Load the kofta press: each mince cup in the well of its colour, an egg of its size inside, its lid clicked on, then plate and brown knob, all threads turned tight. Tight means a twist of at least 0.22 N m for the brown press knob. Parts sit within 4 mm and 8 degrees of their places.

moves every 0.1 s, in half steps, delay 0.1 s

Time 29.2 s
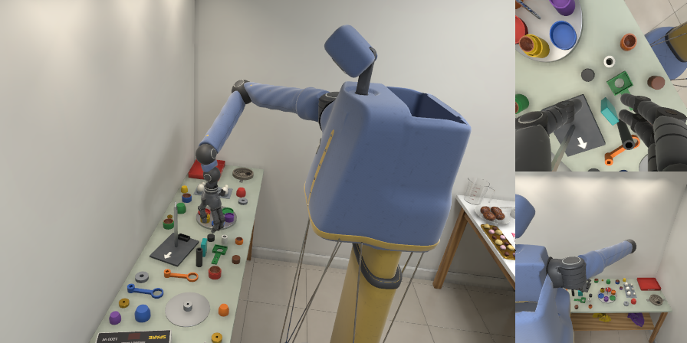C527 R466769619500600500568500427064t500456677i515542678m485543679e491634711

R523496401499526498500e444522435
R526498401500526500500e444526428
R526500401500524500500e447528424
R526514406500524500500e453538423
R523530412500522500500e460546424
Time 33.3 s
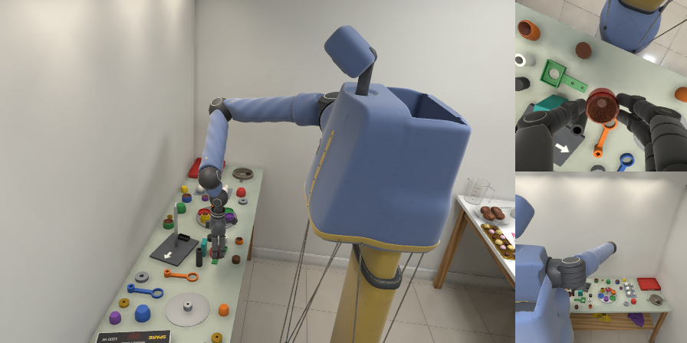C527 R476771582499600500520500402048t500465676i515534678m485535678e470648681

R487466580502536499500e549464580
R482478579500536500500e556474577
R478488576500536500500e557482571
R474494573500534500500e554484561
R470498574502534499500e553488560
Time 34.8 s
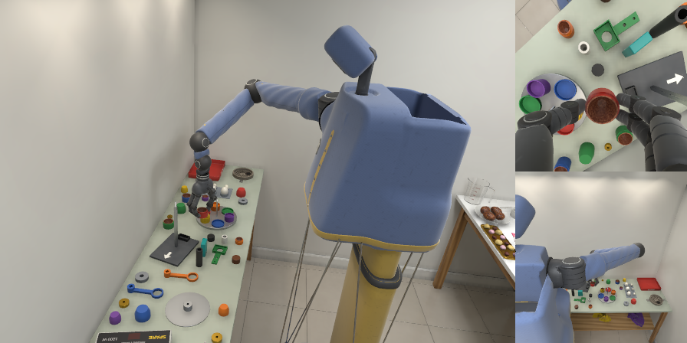C527 R452766646500600500426500433048t500465676i515534678m485535678e508634724

R482498576501534502500
R486498578501536502500
R491498580501536502500
R498498579500536500500
R505502579500536500500e542494523
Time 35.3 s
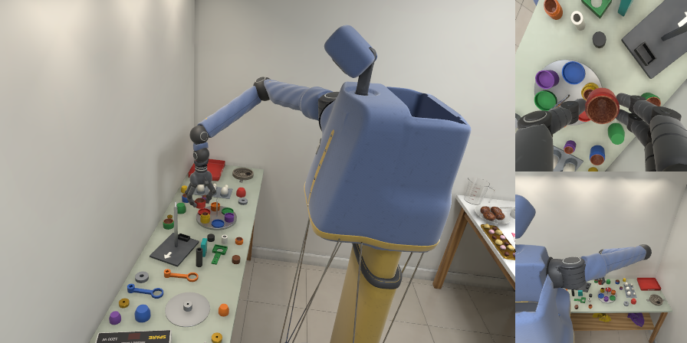C527 R447767669500600500408500461048t500465676i515534678m485535678e519632732

R511514578501534502500
R516532575503534501500
R517550559503526501500
R511564537501516502500
R506558515500508500500
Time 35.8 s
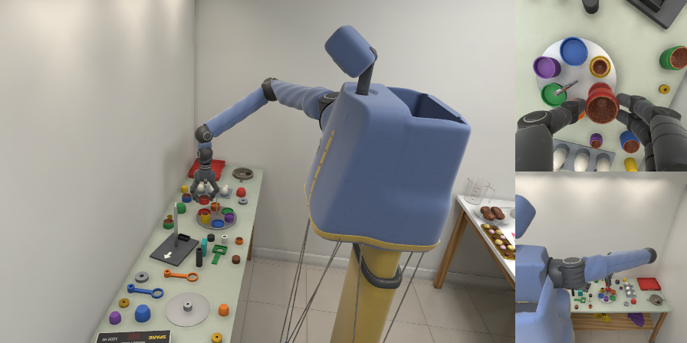C527 R450776688500600500401500490048t500465676i515534678m485535678e529633736

R504536503
R502516499501500502500e494504497
hold
hold
hold
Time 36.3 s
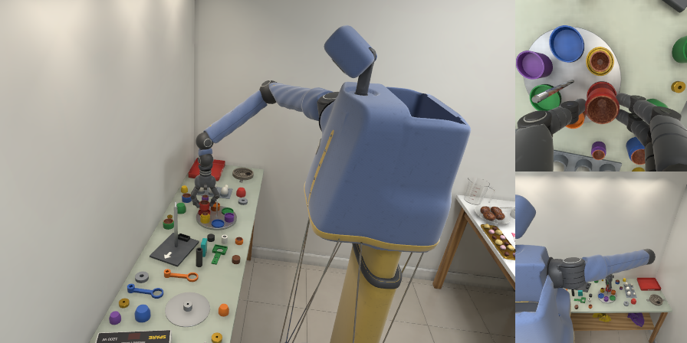C527 R450784689500600500400500492048t500465676i515534678m485535678e528637735

hold
hold
R502510495
R503524494
R503532494
R501530497
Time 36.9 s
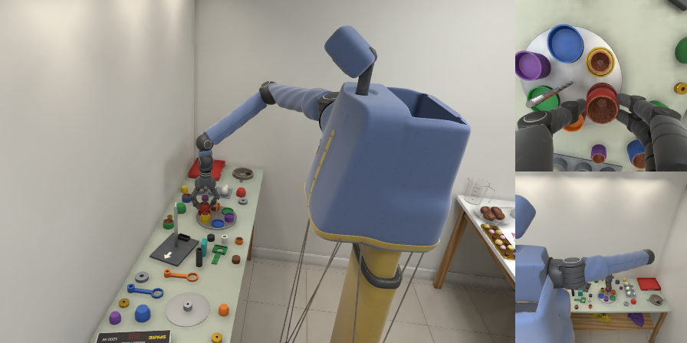C527 R451787689500600500400500492048t500465676i515534678m485535678e527638735

R502520499
R504508498
hold
R502498499
R502498499
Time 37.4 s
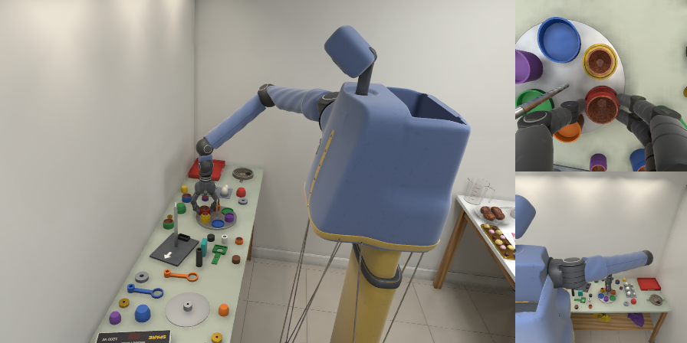C527 R451792689500600500400500492048t500465676i515534678m485535678e526641734

hold
Rt500506499i500495499m500494499
Rt500502500i500498500m500498500
Rt500499500i500501500m500501500
Rt500498500i500503500m500502500
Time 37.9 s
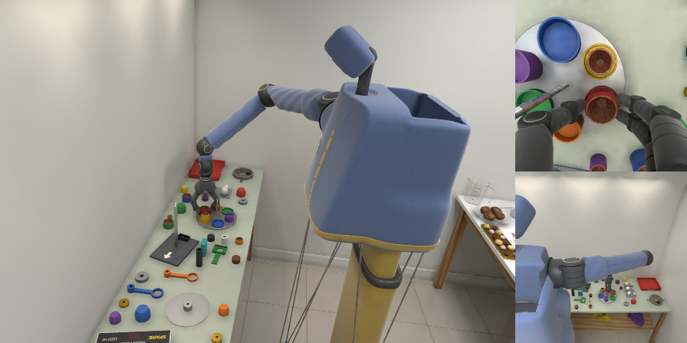C527 R451793689500600500400500492049t500463677i515534678m485535678e526641734

Rt500497500i500504500m500504500
Rt500496500i500504500m500505500
Rt500495500i500506500m500505500
Rt500496500
Rt500497500
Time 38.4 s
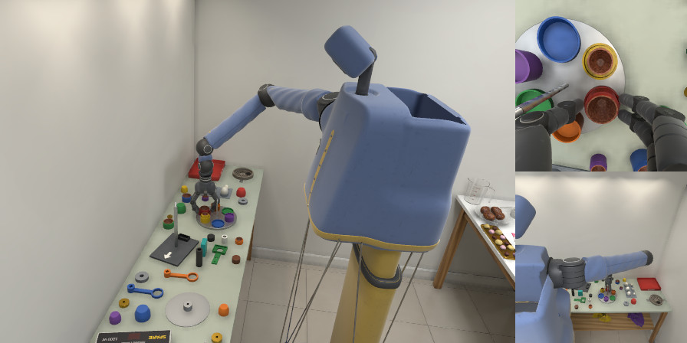C527 R451793689500600500400500492060t500458677i515540678m485541678e526641734

hold
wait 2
R501492497
R502474499
R501452502500498500500
R490430515500490500500e510466510
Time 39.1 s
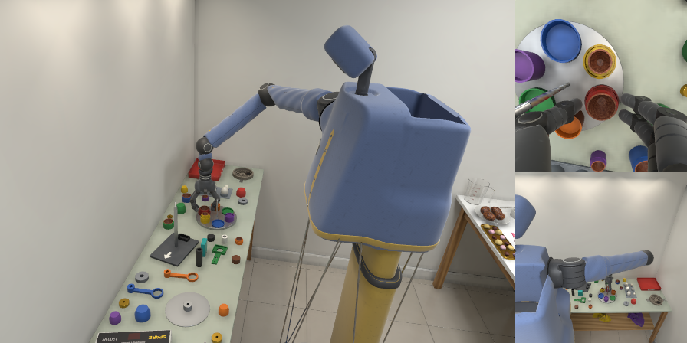C527 R450789689500600500400500492063t500456677i515542678m485542678e527640734

R477416529502480499500
R463418541504472500500
R457434551504466500500
R456460554504464500500
R456480556505464502500
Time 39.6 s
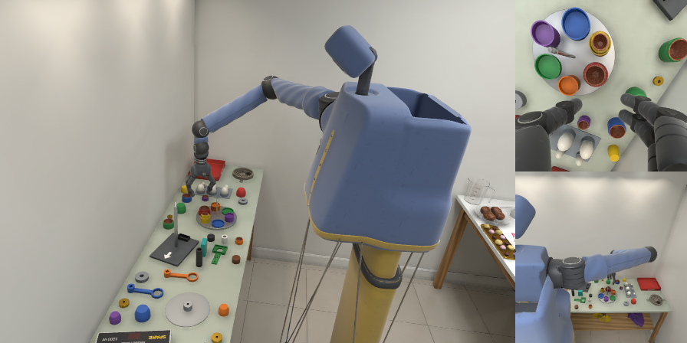C527 R442770700499600502405500468064t500456677i515542678m485542678e529631737

R456492554504466503500
R457498555504466503500
R457514555504466503500e469502485
R460530552504466503500
R461538546505468504500
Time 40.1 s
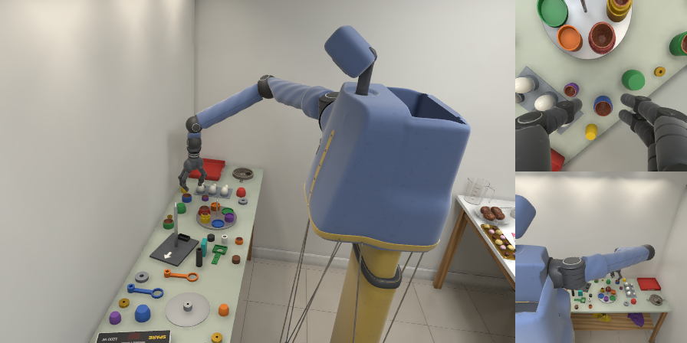C527 R429772716497600504421500439064t500456677i515542678m485542678e524630734

R470540541505474504500
R480530527504482503500
R492514514502490504500
R497504504
hold
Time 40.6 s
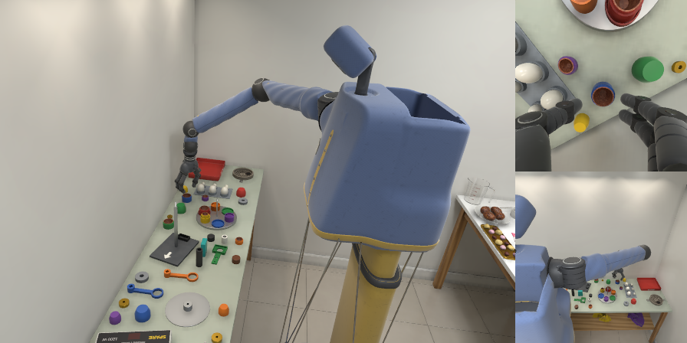C527 R422781724494600505434500425064t500456677i515542678m485542678e519633731

R503496496
hold
hold
hold
R497524499502500499500
R495550498
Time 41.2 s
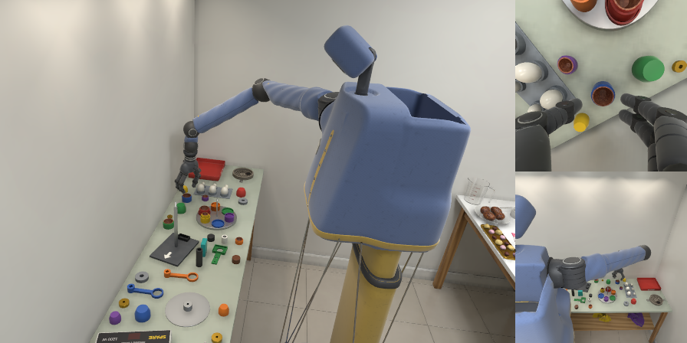C527 R422781724493600505434500425064t500456677i515542678m485542678e519634731

R495560496
R499554498e474534478
R502534499e479522482
R504512498
R502500499
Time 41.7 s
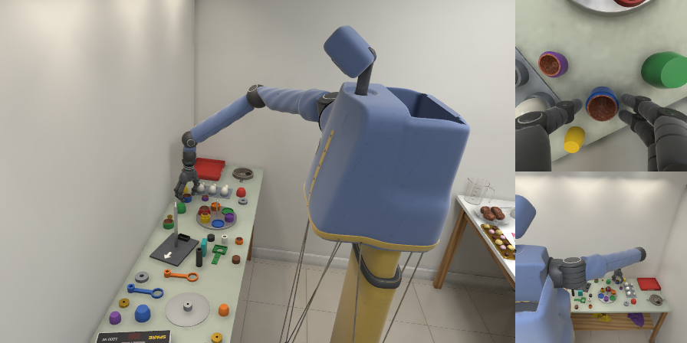C527 R421795724494600506434501425064t500456677i515542678m485542678e513641726

hold
R501496497
hold
Rt500504500i500496500m500495500
Rt500505500i500495500
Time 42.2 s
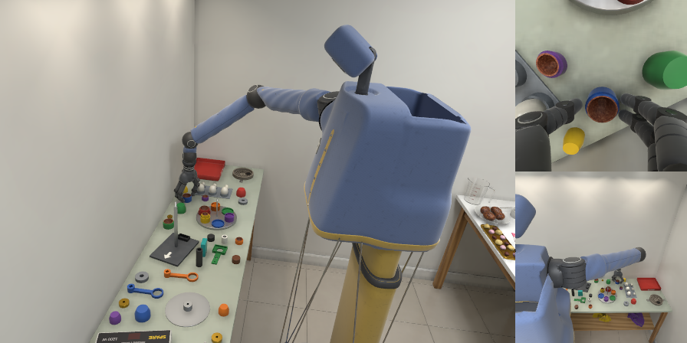C527 R421796724494600506434500425064t500456677i515542678m485542678e512641726

R504496498t500505500m500495500
Rt500505500i500495500m500494500
Rt500505500i500495500m500494500
Rt500505500i500495500m500494500
Rt500501500i500499500m500498500
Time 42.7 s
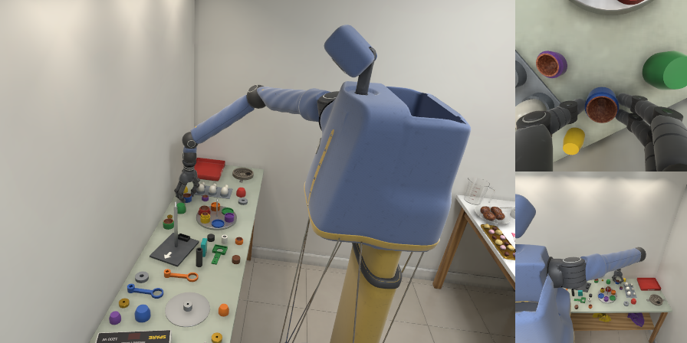C527 R421796724494600506434500425050t500463677i515536678m485535679e513641726

Rt500504499i500498500m500497499
Rt500508498i500496499m500495498
Rt500509498i500494499m500493498
R502492499
R502472499t500509498i500494499
R503448496
R509422488500498500500
R520404478500494500500
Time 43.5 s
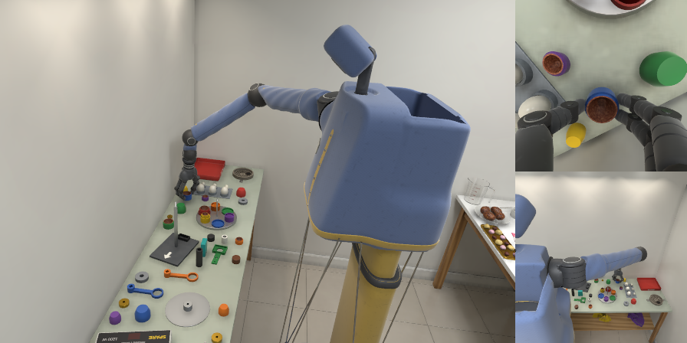C527 R421791724494600506434500425048t500464677i515535678m485534678e515638728

R531400460500490500500e535454526
R542414443499486498500e533460523
R549438427501482497500e533474518
R554460416501480497500e528486514
R556476407499478498500e515492507
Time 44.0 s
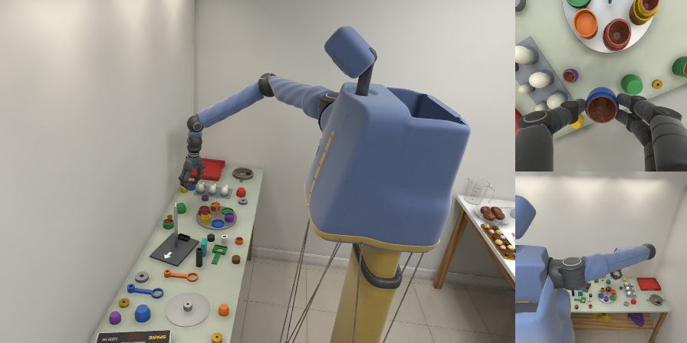C527 R430768712492600506442500418048t500464677i515535678m485534678e526627736

R558488407499478498500e513494507
R563490406499476498500
R565490407499476498500
R568488412499478498500
R573490417499478498500
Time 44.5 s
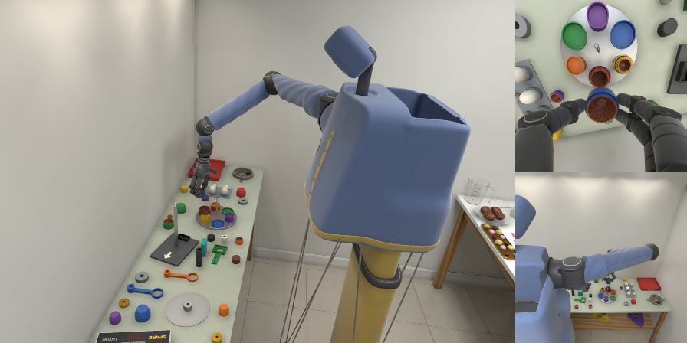C527 R446764687492600505462501408048t500464677i515535678m485534678e531625738

R580494422499476498500e516500507
R582504430499476498500e516502507
R571536447499482498500e509518504
R558570464499486498500e495530496
R537582480497492499500e491534491
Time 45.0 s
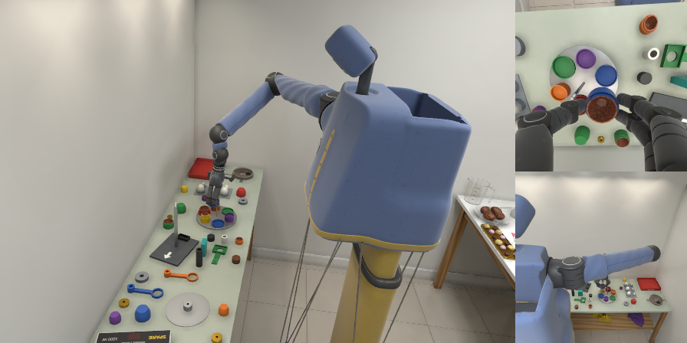C527 R466767668491600503481501402048t500464677i515535678m485534678e534627739

R518572490498496501500e492530493
R510550497
R506528499
hold
R501498497
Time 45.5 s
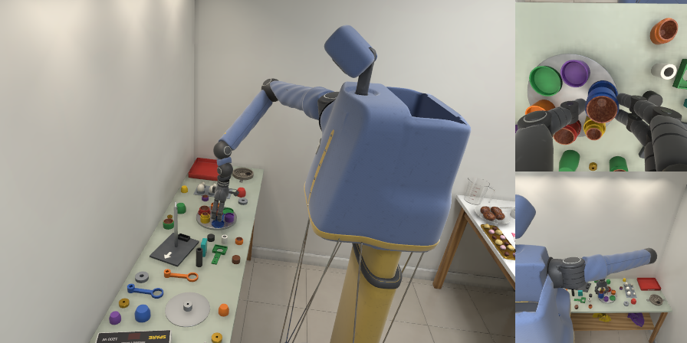C527 R472784666492600502486501401048t500464677i515535678m485534678e530634737

hold
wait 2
R502496499
hold
R502496499
R502496499
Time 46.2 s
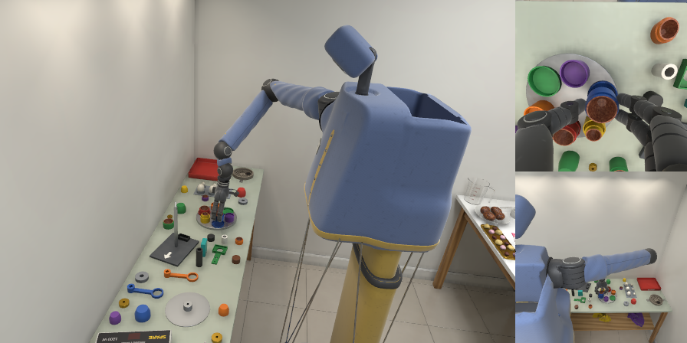C527 R472784666491600502486500401048t500464677i515535678m485534678e531635737

hold
R502496499
hold
R502498499
R501508497
R500522496
R500530496
R503530496
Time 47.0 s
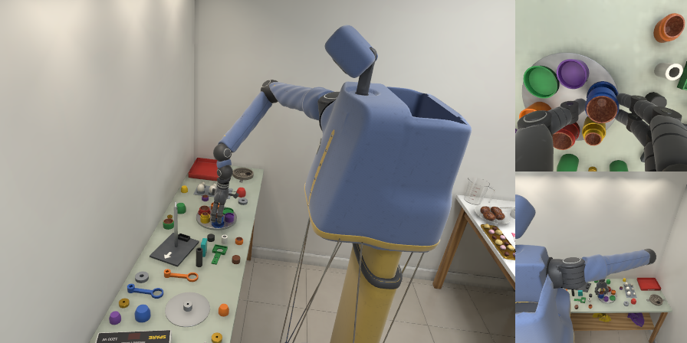C527 R471788665491600502485500401048t500464677i515535678m485534678e529636736

R504518498
R502506499
hold
hold
R503500496t500504499i500497499m500496499
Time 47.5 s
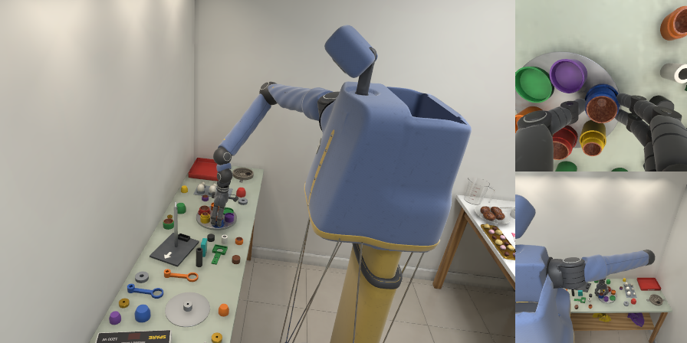C527 R471792666491600502485500401048t500464677i515535678m485534678e528638735

Rt500501500i500499500m500499500
Rt500499500i500502500m500502500
Rt500498500i500504501m500503500
Rt500497500i500505501m500505500
Rt500496500i500504500m500504500
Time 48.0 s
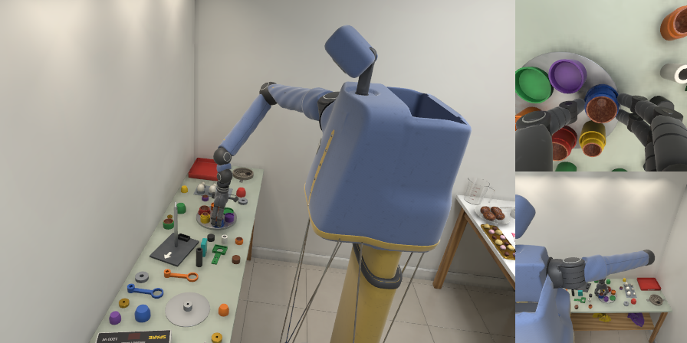C527 R471792665491600501485500401053t500461677i515537678m485536678e528638735

Rm500504500
Rm500502500
R502484499
R502464499
R500438500500498500500e516468512
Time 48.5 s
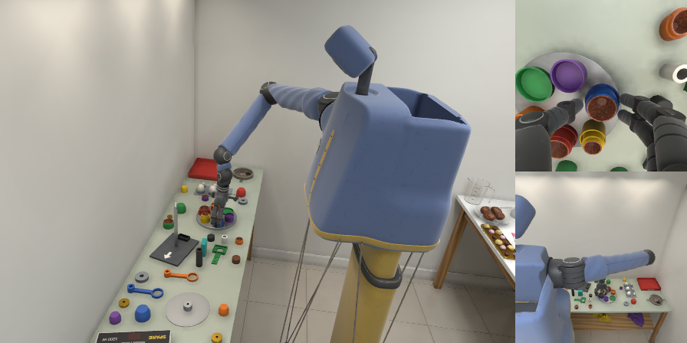C527 R471790665491600502486500401060t500458677i515540678m485540678e529638735

R499412507500496500500
R494398515501492497500
R490396524501486497500
R486414537501480497500
R481442554500472496500
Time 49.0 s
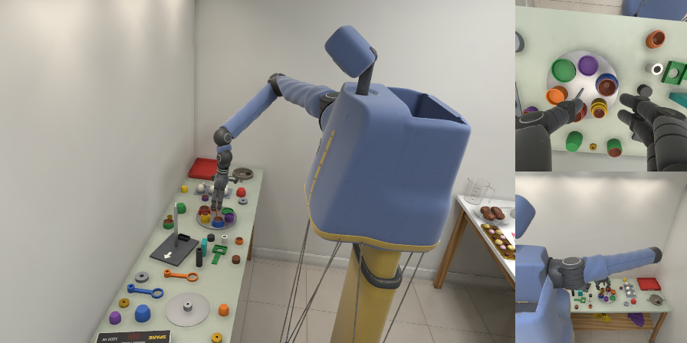C527 R470766670491600501494500400060t500458677i515540678m485540678e537628740

R476464564500466496500e529478511
R472476566501466497500
R474482565501466497500
R477486565501464497500
R476494564502466499500
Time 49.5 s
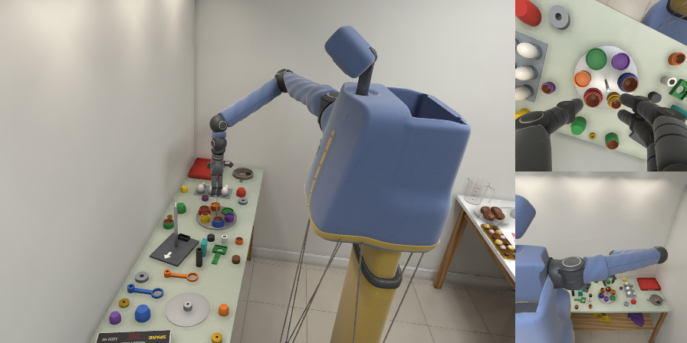C527 R463759688495600498526499403060t500458677i515540678m485540678e546623743

R477506565504466498500
R477518565504466498500
R476526564502466499500e484498495
R477528565502466499500
R476528564504466498500
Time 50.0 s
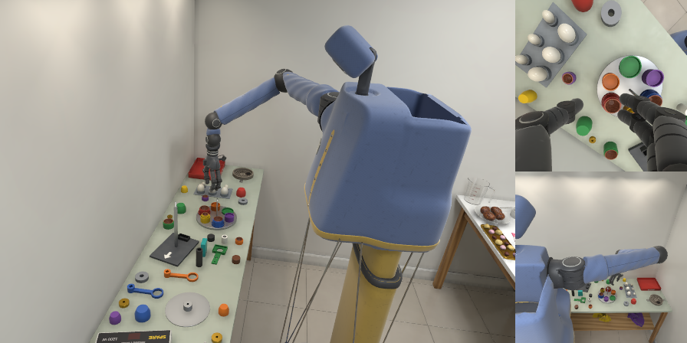C527 R455764707498600498557499418060t500458677i515540678m485540678e545622743

R478536564504466498500
R477546565503464501500
R476554561503466501500
R480554552503472501500
R485542540503478501500
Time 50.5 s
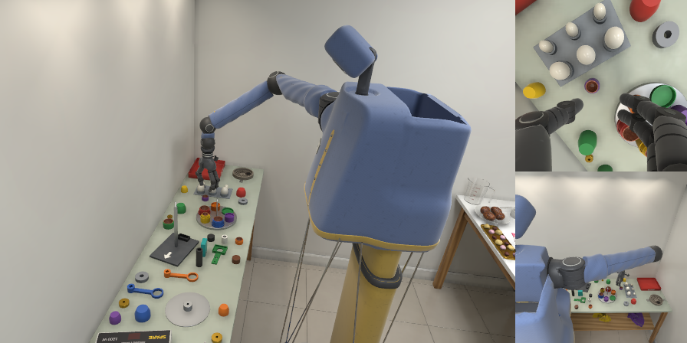C527 R448777724501600499580499440060t500458677i515540678m485540678e537625740

R495524523503488501500
R498510508503494501500
hold
hold
hold
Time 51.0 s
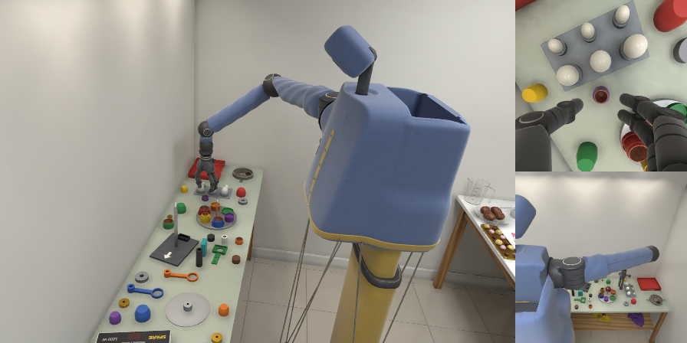C527 R446783729501600500585499447060t500458677i515540678m485540678e532628738

hold
hold
R502522499501500502500t500505500i500495500m500495500e479510491
R502548499
R499554498t500505500i500495500m500495500
R501550497i500498500
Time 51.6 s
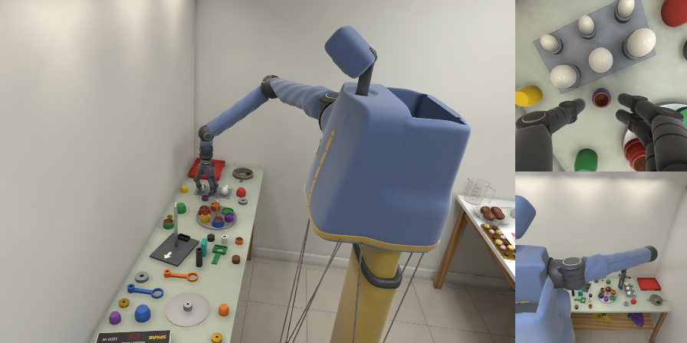C527 R446790729500600500585500447052t500462677i515537678m485536678e529630737

R504532498501500502500t500506499i500496499m500496499
R502514499t500502500i500499500m500498500
Rt500499500i500499500m500499500
Rt500498500m500501500
hold
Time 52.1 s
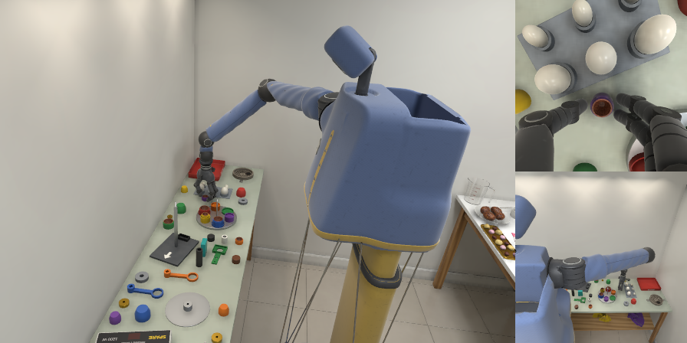C527 R446797729500600500585500447046t500465677i515534678m485533678e526634735

hold
Rt500504500i500496500m500496500
Rt500505500
Ri500496500m500495500
Rt500505500i500496500m500495500
Rt500505500i500496500m500495500
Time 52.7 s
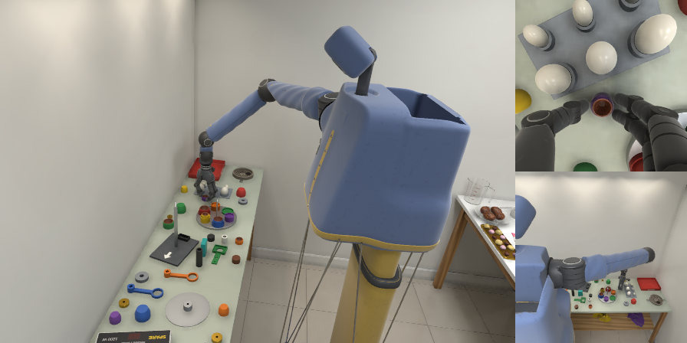C527 R446797729500600500585500447038t500469676i515530678m485529678e526634735

Rt500505500i500496500m500495500
Rt500499500i500496500m500501500
Rt500502500i500499500m500499500
Rt500505498i500498499m500496499
Rt500507498
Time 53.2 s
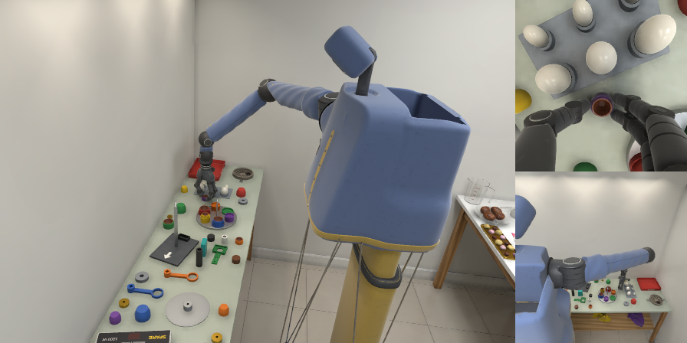C527 R446797729500600500585500447034t500471677i515527678m485528678e526634735

R504494498t500505498
R504476498t500505499i500497499m500496499
R503452496i500496499
R510426492500502500500m500495499
R521410488500504500500
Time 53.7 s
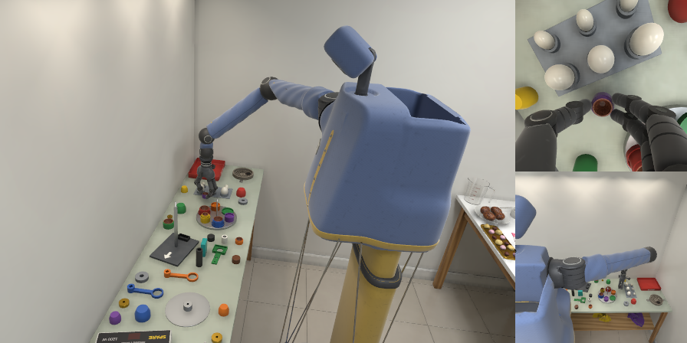C527 R446790729499600500585501447032t500473676i515527678m485527678e529632736

R537410480500506500500t500506498e549466523
R551420468499508498500i500496499e553468521
R560438451499510498500t500507498i500495499m500494498
R565458439499512498500
R564478426499514498500
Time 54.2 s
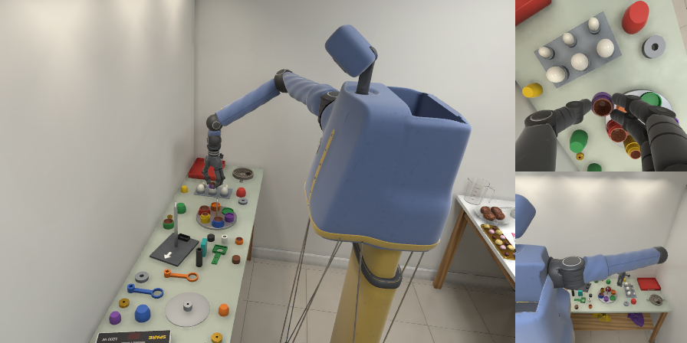C527 R459770721499600501581501441031t500473676i515527678m485526678e546623743

R560492417499514498500
R554498411499514498500
R549500411499514498500
R547500411497514499500e492502498
R546502409497514499500
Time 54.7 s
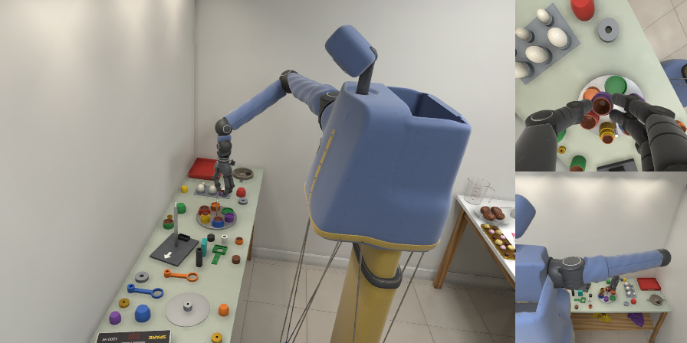C527 R473768698499600501572501431029t500474676i515526678m485525677e552624745

R547510411500514500500
R547522419500512500500
R534540442497508499500
R519552469499504498500
R509544488
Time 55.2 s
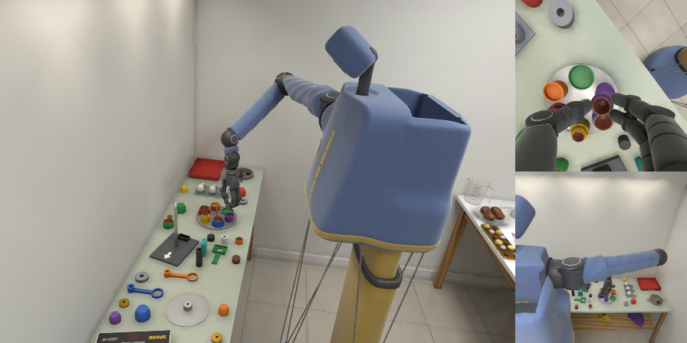C527 R484776678499600501564501423029t500474676i515526678m485525677e547627743

R504524495
R504508498498500501500
Rt500504499i500497499m500497500
hold
hold
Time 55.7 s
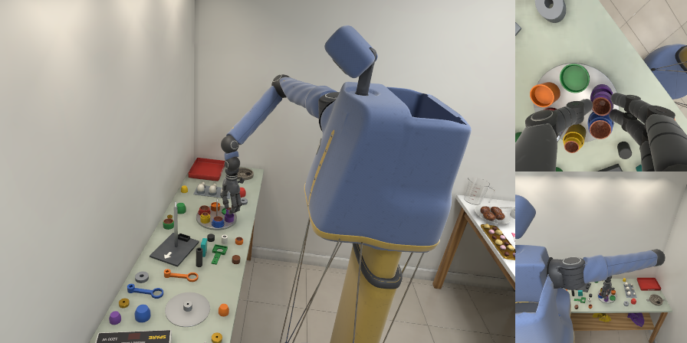C527 R485781677500600500564500423029t500474676i515526678m485526678e543629742

hold
hold
hold
R503516496e489502497
R503532496
R500526496
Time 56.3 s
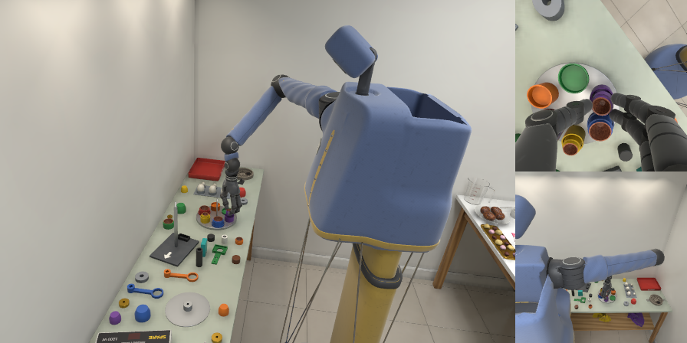C527 R485784677500600500564500423029t500474676i515526677m485525678e542630742

R503512496
R504502498
hold
hold
Rt500504499
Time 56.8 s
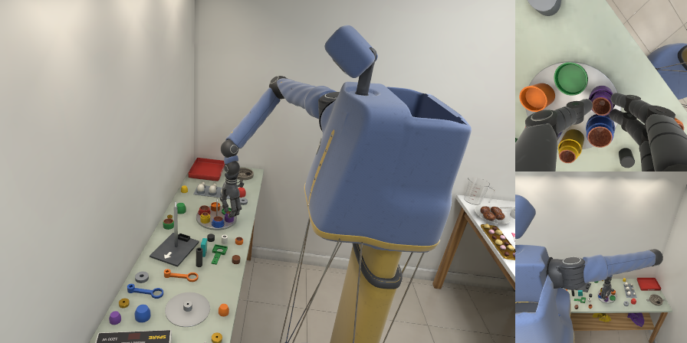C527 R485787677499600500564500423029t500474676i515526677m485525678e540631741

Rt500503499i500498499m500498499
Rt500501500i500499500m500499500
Rt500499500i500501500m500501500
Rt500498500i500502500m500502500
Rt500497500i500504500m500504500
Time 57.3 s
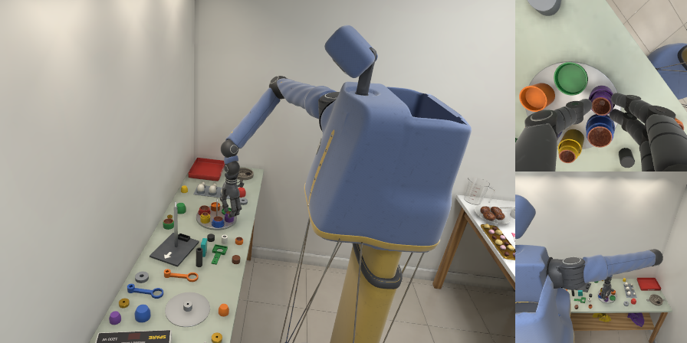C527 R485787677499600500564500423031t500473676i515527678m485526678e540631741

Rt500496500i500505500m500505500
Rt500488500i500512500m500512500
Rt500486500i500512500m500513500
hold
Ri500505500
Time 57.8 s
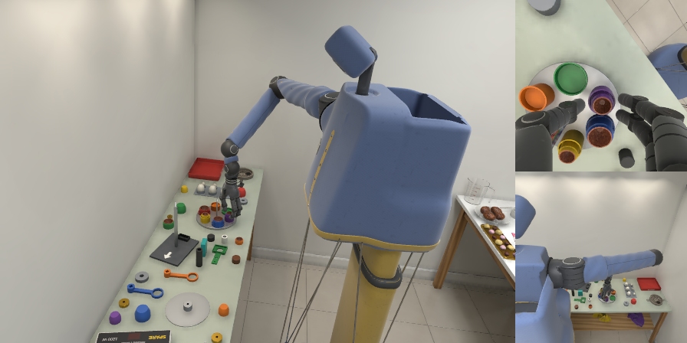C527 R485787677500600500564500423057t500459676i515539678m485539678e540631741

hold
Rm500501500
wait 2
R502492499
R501474497
R499452494
R489428481500502500500
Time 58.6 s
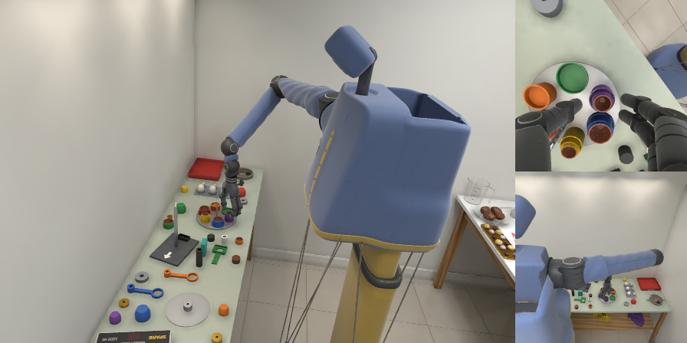C527 R484784677499600500564500423063t500457676i515542678m485542678e541630741

R475416463499504503500e499474503
R455434447497508504500
R433460436496510505500
R416482439496510505500
R408496452496510505500e429504470
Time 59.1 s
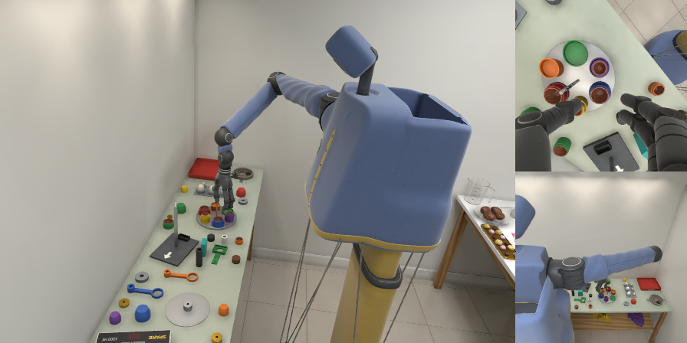C527 R472768665496600497559500419063t500456676i515542678m485542678e536626740

R401500470495510507500e439500472
R398498481496510509500
R398496492496510509500
R399498499496510509500
R399498503496510509500e459508475
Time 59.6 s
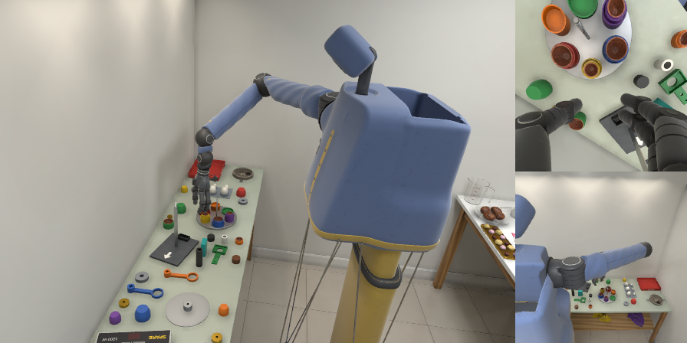C527 R444769659490599494550500414063t500456676i515542678m485542678e519627732

R397502504496510509500e455506472
R399514503498512508500
R409528500498510508500
R422538495498508508500
R442544493499506507500
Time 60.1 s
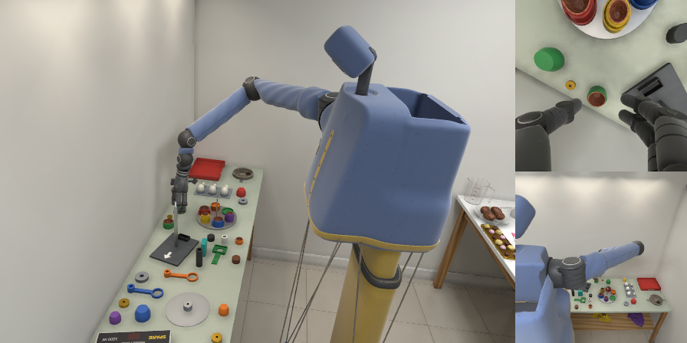C527 R416774660483598492542500409063t500456676i515542678m485542678e506631723

R465532494500504504500
R484518495500502504500
R496504497
R501500497
hold
